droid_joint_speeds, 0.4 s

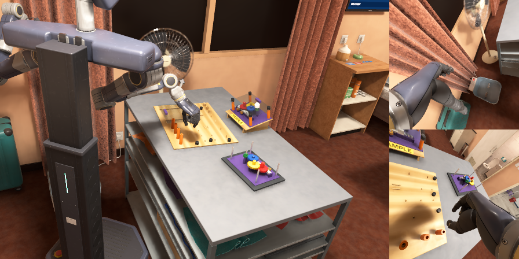R joints -68 51 101 122 -73 -72 39, 323 -346 123, 1 -1 -100, -3 -100 1, 14, tips 15 26 125, 15 67 125, 6 43 74, -10 40 66, -21 39 60. L joints 93 67 -43 99 75 -100 -9, 367 496 324, 0 0 -100, -100 0 0, 96, tips 15 12 123, 21 -106 124, 4 -106 125, -13 -107 122, -28 -104 102. Torso joints 660. Base. Camera -1013 -669 924, 84 19 -52, 28 -96 10

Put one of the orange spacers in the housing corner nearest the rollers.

[-0.38, 0.06, 0.22, -0.06, -0.20, -0.02, 0.56, 0.85, 0.000, 0.000, 0.000, 0.000, 0.000, 0.000, 0.000, 0.000, 0.000, 0.000, 0.000, 0.000, 0.000, 0.000, 0.000, 0.00, 0.00, 0.00, 0.00, 0.00, 0.00, 0.00, 0.00, 0.000, 0.000, 0.000, 0.000, 0.000, 0.000, 0.000, 0.000, 0.000, 0.000, 0.000, 0.000, 0.000, 0.000, 0.000, 0.000, 0.000, 0.000, 0.000]
